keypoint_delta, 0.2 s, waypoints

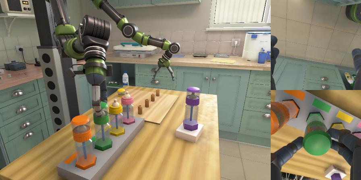R -114 231 497, 0 100 3, -7 -3 100, 38, tips 0 -27 144, 12 28 146, -12 28 146. L 203 367 1299, 0 100 0, -96 0 26, 126, tips 0 75 145, 12 -74 147, -12 -74 147. Base. Camera 1262, -1 33 94, 100 2 0

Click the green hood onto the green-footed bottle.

R500498500498499516501500486t500530488i500474491m500475492 L500500501500500499500500499
